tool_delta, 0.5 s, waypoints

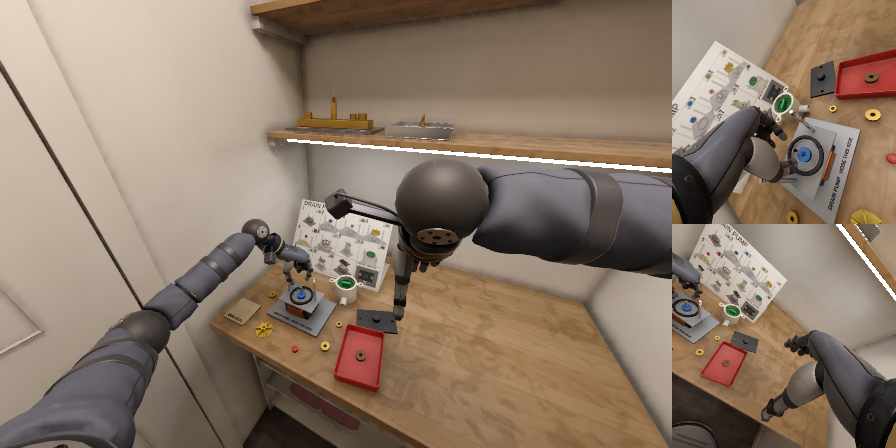R 114 270 283, 0 100 0, 38 0 93, 96, tips 15 -12 123, 21 106 124, 4 106 125, -13 107 122, -28 104 102. L -119 507 558, 0 100 0, -92 0 -40, 20, tips 15 -23 124, 15 -71 125, 7 -44 71, -9 -40 63, -21 -39 56. Base. Camera 653, 0 48 88, 100 0 0

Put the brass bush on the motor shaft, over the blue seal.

R500500500500500500500t500500500 L499500497500500500509t499508502i500489502m499500502r500500502l500500503 B500500500
